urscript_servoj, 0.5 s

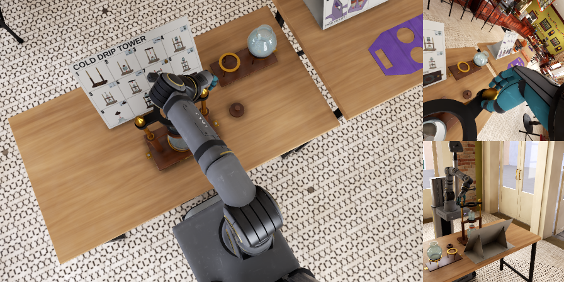R joints 8 3 12 102 -39 72 92, 455 -74 376, 0 0 -100, 25 -97 0, 31, tips 12 18 104, 18 62 105, 3 62 105. Torso joints 572. Base. Camera 136 74 1210, 21 -12 -97, -48 -88 0
servoj([0.1340, 0.0562, 0.2108, 1.7829, -0.6851, 1.2540, 1.6016])
rq_move(156)
set_thumb([0.012, 0.018, 0.104])
set_index([0.018, 0.062, 0.105])
set_middle([0.003, 0.062, 0.105])
set_torso([0.572])
set_base([0.000, 0.000, 0.0000])

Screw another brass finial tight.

servoj([0.0706, -0.1893, -0.1267, 2.0366, -0.0687, 0.6498, 0.0738])
rq_move(142)
set_thumb([0.012, 0.014, 0.104])
set_index([0.018, 0.063, 0.105])
set_middle([0.003, 0.063, 0.105])
set_base([0.000, 0.000, 0.0001])
